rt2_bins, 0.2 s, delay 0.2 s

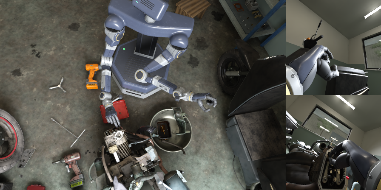R 613 -33 356, 70 57 -43, 41 16 90, 3, tips 16 37 124, 24 55 125, 6 55 124, -10 41 57, -22 42 51. L 453 484 677, 66 75 4, 41 -32 -86, 12, tips 18 -28 106, 17 -66 108, 6 -43 74, -10 -40 66, -22 -39 60. Base. Camera 881 62 1641, -38 1 -92, -24 97 11

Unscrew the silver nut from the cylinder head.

0 129 128 128 69 88 167 255 127 128 128 128 128 128 128 128 128 127 129 127 128 128 128 128 128 128 128 128 128 221 128 128 128 128 128 128 128 128 128 128 128 128 128 128 128 128 128 128
